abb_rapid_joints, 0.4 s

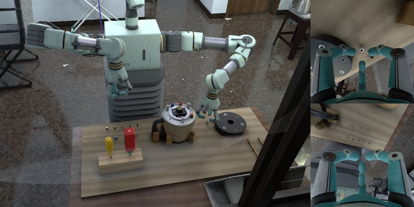R joints 127 30 -104 126 -88 92 -14, 343 -98 275, 0 0 -100, -24 -97 0, 19, tips 0 -17 132, 16 8 132, -16 9 133. L joints 105 76 -123 132 -126 88 -68, 325 363 58, 0 0 -100, -15 -99 0, 33, tips 0 23 133, 22 -12 132, -22 -13 132. Torso joints 303. Base. Camera 1312 -103 1046, -75 14 -65, 16 99 3
T_ROB_R: MoveAbsJ [127.1,29.6,-103.7,126.4,-87.8,91.8,-14.2], vmax, fine, tool0;
T_ROB_R: g_MoveTo 19.2;
T_ROB_R: Set_thumb [0.0,-17.4,132.1];
T_ROB_R: Set_index [15.5,8.2,132.3];
T_ROB_R: Set_middle [-15.6,8.7,132.8];
T_ROB_L: MoveAbsJ [104.6,76.4,-123.3,132.1,-126.2,87.8,-68.1], vmax, fine, tool0;
T_ROB_L: g_MoveTo 33.3;
T_ROB_L: Set_thumb [0.0,23.5,132.7];
T_ROB_L: Set_index [21.8,-12.4,132.5];
T_ROB_L: Set_middle [-22.0,-12.8,132.4];
Set_torso [303.0];
Set_base [0.0,0.0,0.0];

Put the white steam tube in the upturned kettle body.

T_ROB_R: MoveAbsJ [127.1,29.7,-103.7,126.4,-87.8,91.8,-14.2], vmax, fine, tool0;
T_ROB_R: g_MoveTo 18.9;
T_ROB_R: Set_thumb [0.0,-17.5,132.2];
T_ROB_R: Set_index [15.1,8.1,132.3];
T_ROB_R: Set_middle [-15.6,8.8,132.8];
T_ROB_L: MoveAbsJ [100.1,75.6,-124.0,130.9,-128.8,83.0,-65.6], vmax, fine, tool0;
T_ROB_L: g_MoveTo 22.4;
T_ROB_L: Set_thumb [0.0,19.6,132.7];
T_ROB_L: Set_index [15.8,-9.5,132.4];
T_ROB_L: Set_middle [-16.0,-9.8,132.3];
